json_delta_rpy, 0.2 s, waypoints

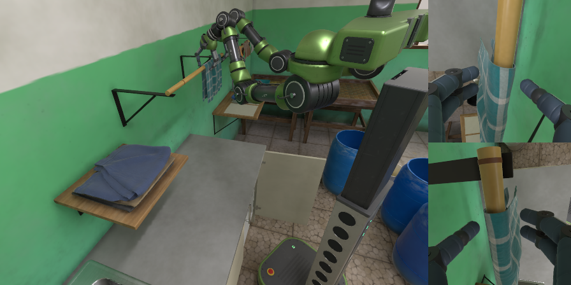R 834 -52 1536, 18 10 -98, -85 -49 -21, 49, tips 0 -33 146, 12 33 147, -12 33 147. L 733 124 1536, 19 11 -97, 84 49 22, 50, tips 0 34 145, 12 -33 146, -12 -33 146. Base. Camera -223 840 1838, 66 -51 -56, -64 -77 -5

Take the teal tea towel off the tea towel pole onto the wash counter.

{"right": {"position": {"x": -0.2, "y": 0.1, "z": 0.7}, "thumb": {"thumb_x": 0.0, "thumb_y": 0.9, "thumb_z": 0.0}, "index": {"index_x": 0.0, "index_y": 0.0, "index_z": 0.1}, "middle": {"middle_x": 0.0, "middle_y": 0.3, "middle_z": 0.6}}, "left": {"position": {"x": -0.1, "y": -0.2, "z": 0.4}, "thumb": {"thumb_x": 0.0, "thumb_y": 0.2, "thumb_z": -0.1}, "index": {"index_x": 0.0, "index_y": -0.5, "index_z": -0.2}, "middle": {"middle_x": 0.0, "middle_y": -0.3, "middle_z": -0.2}}, "base": {"forward": 0.0, "left": -0.1, "turn_left": 0.0}}
